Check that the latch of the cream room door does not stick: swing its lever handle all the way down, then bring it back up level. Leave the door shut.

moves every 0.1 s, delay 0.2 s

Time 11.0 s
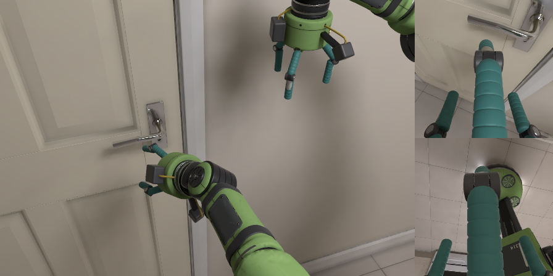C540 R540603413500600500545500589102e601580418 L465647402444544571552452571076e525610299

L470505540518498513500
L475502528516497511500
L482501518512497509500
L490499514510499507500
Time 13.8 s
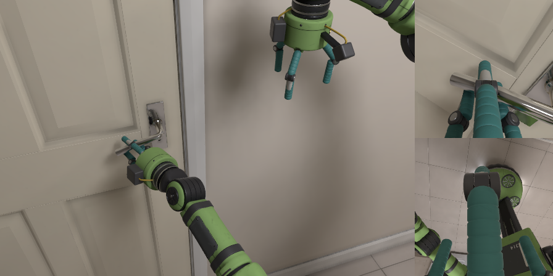C540 R541603413500600500545500589102e601581418 L449655424438513577542423547025e526656325

L511520505506501479500
L512519506506500480500
L512517506505500482500
L510514505503501486500
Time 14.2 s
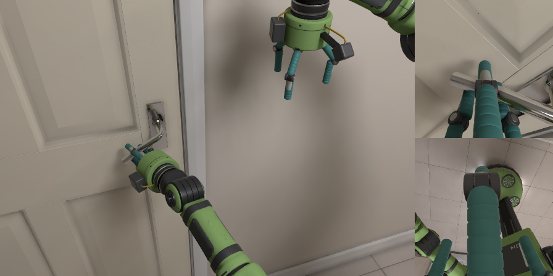C540 R540603413500600500545500589102e601580418 L452660425443523579519410540025e526656324

L508510504501501493500
hold
hold
hold
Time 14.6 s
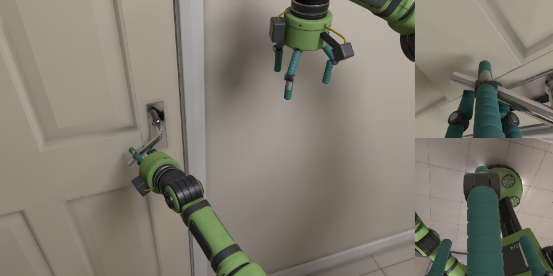C540 R540603413500600500545500589102e601580418 L453661425446526580508407536025e526656325

L501504503497501507500
L498500502494501514500
L494496501492500521500
L494494500491500523500
L494493500491500523500
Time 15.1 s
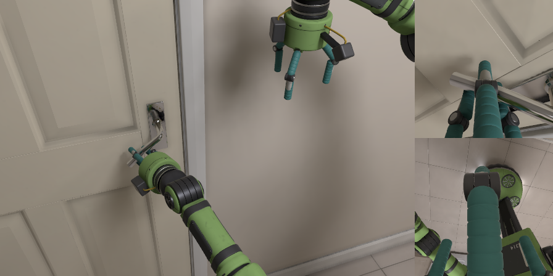C540 R540603413500600500545500589102e601580418 L453661425445524580514408537025e526656325

L495493500491500523500
L495493500491500523500
L496492500491500523500
L496490500491500523500
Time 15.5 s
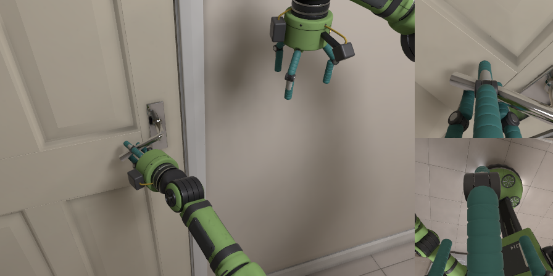C540 R541603413500600500545500589102e601580418 L450655424439515578539420546025e526655324

L497489501492499522500
L498491501493499518500
L499494501495499511500
L499498501497500506500
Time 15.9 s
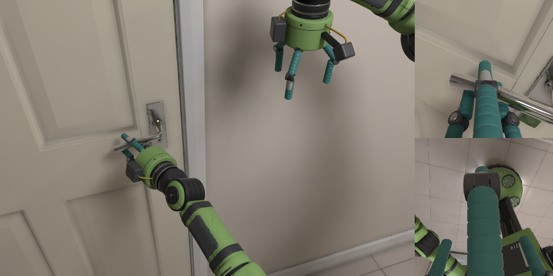C540 R541603413500600500545500589102e601580418 L448650424436505577558438552025e526656324

hold
hold
hold
L499501502499500503540
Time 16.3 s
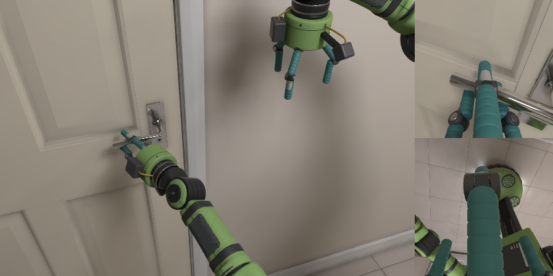C540 R541603413500600500545500589102e601580418 L448649424436504577561442554025e526655324

L499502501499500503540
L500502500499500502540e502506501
L502501497499500501530e501509498
L507500491e500515489
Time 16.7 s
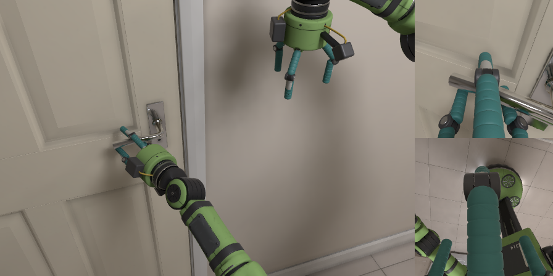C540 R540603413500600500545500589102e601580418 L448649424436503577562444554066e526656324

L513499483e499521478
L523499472e499528463
L531498462e500531453
L537498455e505534449
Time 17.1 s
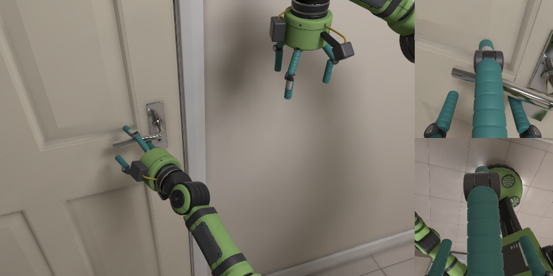C540 R540603413500600500545500589102e601581418 L451649420436503577562444555076e526660321

L538498454e509533453
L534498460e511527461
L526499470
L516499483
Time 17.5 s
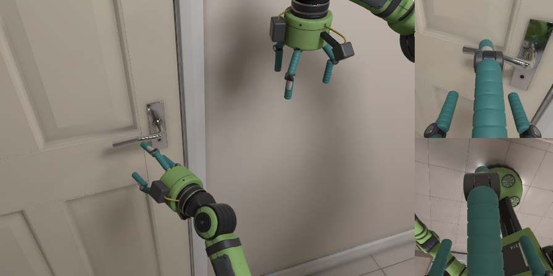C540 R540603413500600500545500589102e601581418 L464649404436503576562444555076e528672304

L507500493
hold
hold
hold
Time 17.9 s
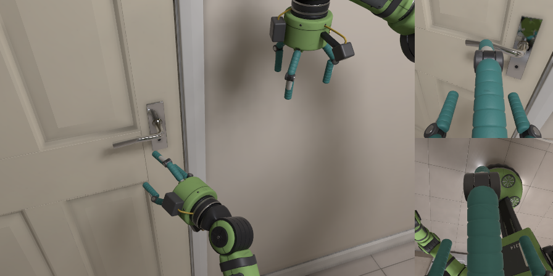C540 R540603413500600500545500589102e601581418 L470648398436503576562444555076e530677296

hold
hold
hold
hold
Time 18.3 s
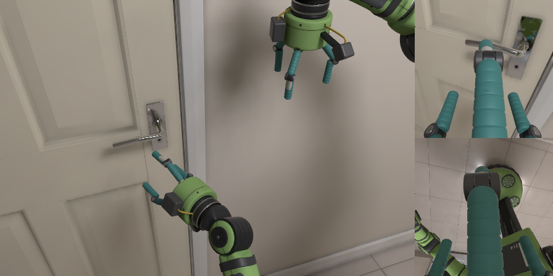C540 R540603413500600500545500589102e601581418 L470648398436503577562444555076e530677296

hold
hold
hold
hold
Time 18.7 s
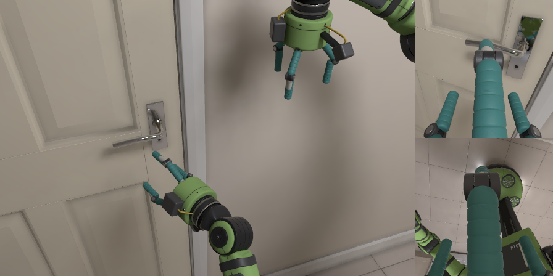C540 R540603413500600500545500589102e601581418 L470648398436503577562444555076e530677296

done
